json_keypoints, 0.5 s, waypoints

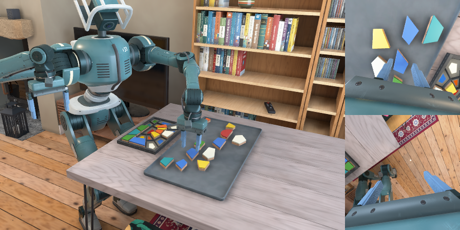R 260 -362 207, 0 0 -100, 0 -100 0, 110. L 587 48 55, 0 0 -100, -94 -35 1, 50. Base. Camera 1280 -700 621, -67 63 -39, 67 74 2
{"right": {"points": [259.8, -361.6, 327.5, 259.8, -296.6, 207.5, 259.8, -426.6, 207.5]}, "left": {"points": [587.9, 48.7, 175.1, 554.5, 36.3, 55.3, 620.2, 60.6, 54.9]}, "base": [0.0, 0.0, 0.000]}

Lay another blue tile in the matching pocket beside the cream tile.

{"right": {"points": [259.9, -361.9, 327.5, 259.9, -296.8, 207.6, 259.9, -426.8, 207.5]}, "left": {"points": [588.0, 48.7, 145.2, 554.9, 36.5, 25.2, 620.8, 60.5, 25.1]}, "base": [-0.2, 0.2, 0.000]}
